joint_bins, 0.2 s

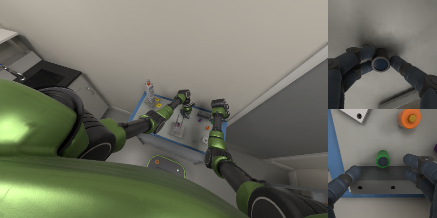R joints -4 17 76 -40 -92 -93, 580 -255 75, 0 0 -100, -9 100 0, 58, tips 0 -39 145, 12 37 146, -12 36 146. L joints -18 30 49 37 -96 66, 561 -1 33, 0 0 -100, -65 -76 0, 20, tips 0 19 146, 12 -19 146, -12 -18 146. Torso joints 772. Base. Camera 97 22 910, 46 17 -87, 34 -94 0

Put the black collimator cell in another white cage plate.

128 128 128 128 128 128 117 128 128 128 128 128 128 128 128 128 128 128 128 128 128 128 34 128 127 127 128 128 128 128 127 128 128 128 128 128
